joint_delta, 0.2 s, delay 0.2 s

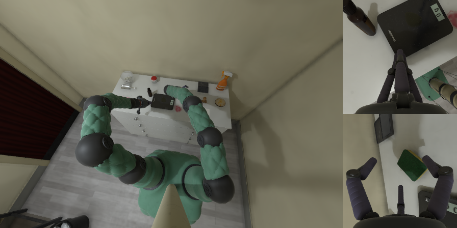R joints -23 78 15 46 -82 60 -30, 741 12 93, 55 -50 -67, -83 -38 -41, 102. L joints 30 13 65 66 75 21 -105, 580 301 73, 58 -33 -74, -11 -94 33, 2. Torso joints 355. Camera 41 14 946, 46 8 -88, 17 -99 0

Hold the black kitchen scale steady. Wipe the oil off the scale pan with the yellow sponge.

R500529486476489506468501 L500500500500499501500498
